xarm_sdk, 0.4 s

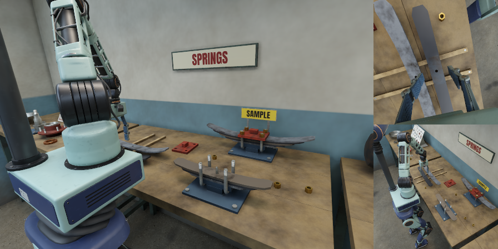R 340 322 94, -1 -1 -100, -100 3 1, 75. Base. Camera -233 -484 431, 79 54 -29, 55 -83 -6
arm.set_servo_cartesian([339.7, 322.0, 94.3, 179.5, -0.6, -92.0])
arm.set_gripper_position(461)
base.move(0.0, 0.0, 0.0)

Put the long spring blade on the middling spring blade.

arm.set_servo_cartesian([338.4, 333.8, 80.7, 179.6, -0.2, -92.0])
base.move(0.0, 0.1, 0.0)
